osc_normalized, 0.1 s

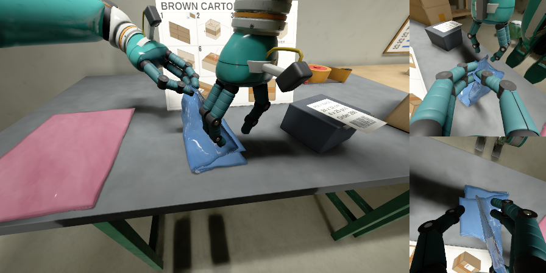R 392 -87 71, -2 7 -100, -34 94 7, 46, tips 0 -32 145, 12 31 146, -12 31 146. L 487 -13 117, -56 -69 -45, -78 63 1, 0, tips 0 4 146, 12 -8 147, -12 -7 147. Base. Head -7 40. Camera 192 -10 235, 76 -9 -65, -12 -99 0

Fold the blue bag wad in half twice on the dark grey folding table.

[0.001, 0.001, -0.011, 0.000, 0.000, 0.000, 0.27, 0.000, 0.000, 0.000, 0.000, 0.000, 0.000, 0.000, 0.000, 0.000, 0.000, 0.000, 0.000, 0.000, 0.000, 0.000, 1.00, 0.000, 0.000, 0.000, 0.000, 0.000, 0.000, 0.000, 0.000, 0.000, 0.000, 0.000, 0.000, 0.000, 0.000]
